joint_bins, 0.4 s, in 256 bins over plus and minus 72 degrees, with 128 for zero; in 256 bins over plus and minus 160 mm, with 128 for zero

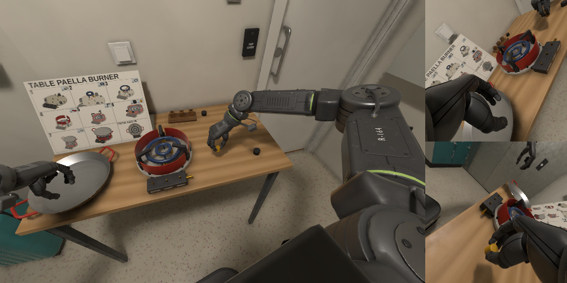R joints 94 60 -111 93 126 -52 -67, 503 -243 85, 1 -1 -100, 14 99 -1, 10, tips 14 28 105, 20 51 105, 5 51 105, -8 36 47, -18 35 43. L joints 108 70 -110 121 80 -49 22, 481 220 171, 0 0 -100, -83 56 0, 29, tips 10 -19 104, 18 -60 106, 3 -60 105, -8 -34 55, -18 -33 50. Torso joints 667. Base. Head -26 46. Camera 126 -35 558, 63 -30 -72, -44 -90 0

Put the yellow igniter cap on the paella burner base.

127 102 133 125 130 119 120 0 128 128 128 128 128 128 128 128 128 128 128 128 128 128 128 128 128 128 128 128 128 128 90 128 128 128 128 128 128 128 128 128 128 128 128 128 128 128 128 128 128 128 128 128
